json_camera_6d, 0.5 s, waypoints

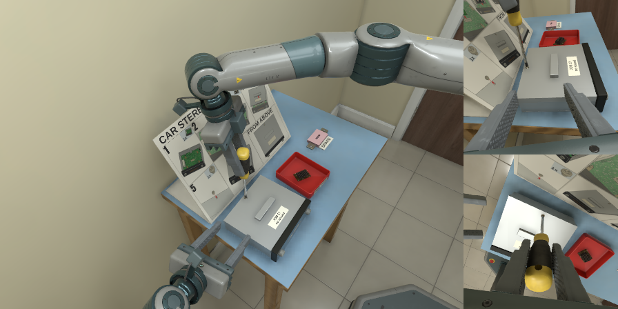R 25 26 774, 30 68 67, 34 -73 59, 33. L -1 196 770, 45 -32 83, 88 33 -35, 70. Base. Camera 815, -7 -64 -77
{"right": {"position": [0.025, 0.026, 0.774], "rotation": [-0.893, -0.056, 0.447, 0.341, -0.733, 0.588], "gripper": 0.033}, "left": {"position": [-0.001, 0.196, 0.770], "rotation": [0.161, -0.891, -0.425, 0.878, 0.326, -0.351], "gripper": 0.070}, "base": [0.000, 0.000, 0.000]}

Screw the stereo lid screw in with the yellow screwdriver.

{"right": {"position": [0.030, 0.023, 0.779], "rotation": [0.010, -0.590, 0.807, 0.998, -0.050, -0.048], "gripper": 0.000}, "left": {"position": [-0.001, 0.196, 0.771], "rotation": [0.161, -0.891, -0.424, 0.878, 0.326, -0.352], "gripper": 0.070}, "base": [0.000, 0.000, 0.000]}
